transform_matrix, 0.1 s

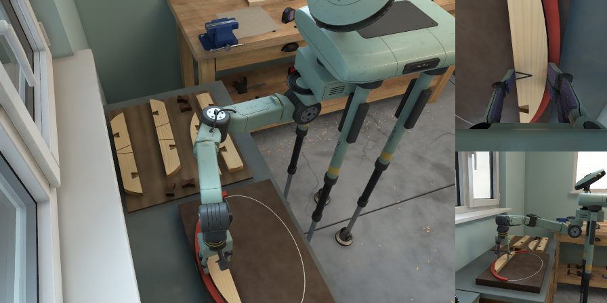R 668 424 67, 0 0 -100, 100 4 0, 57. Base. Camera 777 874 1097, -20 -62 -76, -96 29 1
matrix: -0.037 0.999 -0.004 0.668 0.999 0.037 0.002 0.424 0.002 -0.004 -1.000 0.067; gripper: 0.057
base: 0.000 0.000 0.000

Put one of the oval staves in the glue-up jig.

matrix: -0.036 0.999 -0.004 0.671 0.999 0.036 0.003 0.424 0.004 -0.004 -1.000 0.067; gripper: 0.068
